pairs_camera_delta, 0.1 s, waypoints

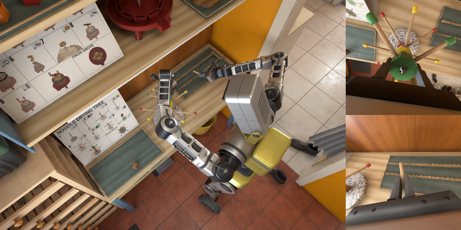R 184 -268 1599, -65 -6 76, 51 -78 37, 9. L -33 -103 1387, 2 44 90, 77 -58 27, 60. Base. Camera 1471, -2 -44 -90

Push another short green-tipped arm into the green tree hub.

R: position x=-29 y=+54 z=-68 rotation rx=-0.1 ry=-1.4 rz=-2.8 grip=-9 | L: position x=+0 y=+0 z=+0 rotation rx=+0.1 ry=+0.0 rz=+0.2 grip=-10 | base forward=+0 left=+0 turn_left=+0.0
